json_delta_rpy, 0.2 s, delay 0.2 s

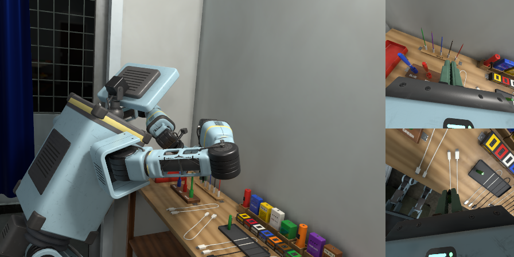R 425 -230 202, 0 0 -100, 63 -78 0, 9. L 517 -34 204, 82 5 -57, 5 -100 -2, 3. Base. Camera -399 -1254 678, 58 79 -21, 82 -57 9

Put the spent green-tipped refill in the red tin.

{"right": {"grip": 0.00}, "left": {"position": {"x": -4.5, "y": 3.4, "z": 9.5}, "rotation": {"roll": 0.0, "pitch": 7.2, "yaw": -0.9}, "grip": 0.00}}
